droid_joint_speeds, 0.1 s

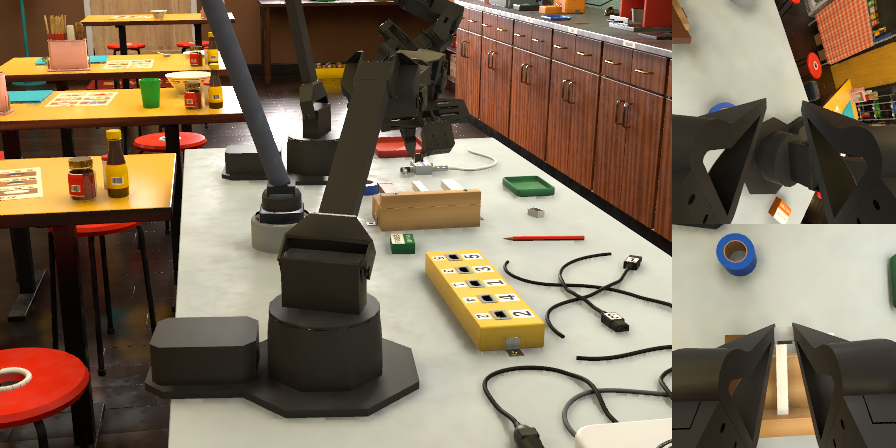R joints 72 52 36 12 62 150, 237 180 905, -1 53 -85, 99 14 7, 15. L joints 18 -12 123 35 112 96, 169 321 1009, -76 -31 -57, -65 35 68, 32. Camera 49 -1425 1270, 2 96 -29, 100 -3 -1

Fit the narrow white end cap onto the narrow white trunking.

[0.10, 0.36, -0.43, -0.18, 0.04, 0.63, 0.92, 0.00, 0.00, 0.00, 0.00, 0.00, 0.00, 0.52]
